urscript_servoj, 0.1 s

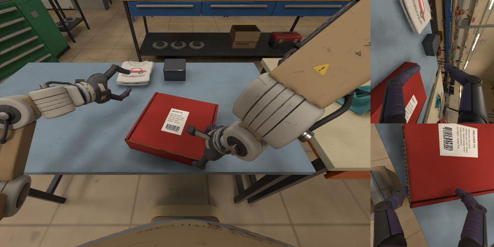R joints 125 0 -118 134 -52 -21 -121, 328 -52 73, 39 24 -89, 88 -38 29, 100, tips 0 -59 146, 0 58 147. L joints 30 32 -7 115 -56 -36 -113, 552 218 164, 83 -44 -34, 31 -14 94, 49, tips 0 33 146, 0 -33 146. Torso joints 423. Base. Head 0 52. Camera 104 1 485, 61 0 -79, 0 -100 0
servoj([2.1794, -0.0030, -2.0570, 2.3404, -0.9100, -0.3704, -2.1183]) # right
rq_move(52) # right
set_thumb([0.000, -0.059, 0.146]) # right
set_index([0.000, 0.058, 0.147]) # right
servoj([0.5234, 0.5634, -0.1172, 2.0138, -0.9739, -0.6343, -1.9635]) # left
rq_move(155) # left
set_thumb([0.000, 0.033, 0.146]) # left
set_index([0.000, -0.033, 0.146]) # left
set_torso([0.423])
set_base([0.000, 0.000, 0.0000])
set_head([-0.0010, 0.9072])

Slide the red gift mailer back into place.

servoj([2.1794, 0.0194, -2.0687, 2.3385, -0.9128, -0.3613, -2.1381]) # right
